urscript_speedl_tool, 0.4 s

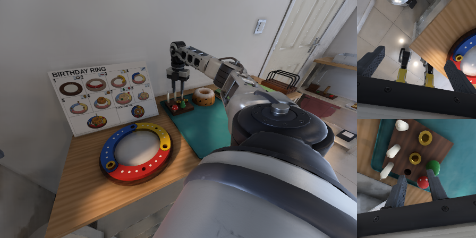R -3 315 622, -1 100 -1, 92 0 -40, 38. L -399 202 88, 0 100 0, 58 0 81, 110. Base. Head -54 40. Camera 437, 0 64 77, 100 0 0

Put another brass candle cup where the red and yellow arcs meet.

speedl(in_tool([0.023, 0.003, 0.009, -0.01, 0.00, 0.02]), a=5) # right
rq_move(168) # right
speedl(in_tool([0.000, 0.000, 0.000, 0.00, 0.00, 0.00]), a=5) # left
rq_move(0) # left
set_base([0.000, 0.000, 0.000])
set_head([0.00, 0.00])
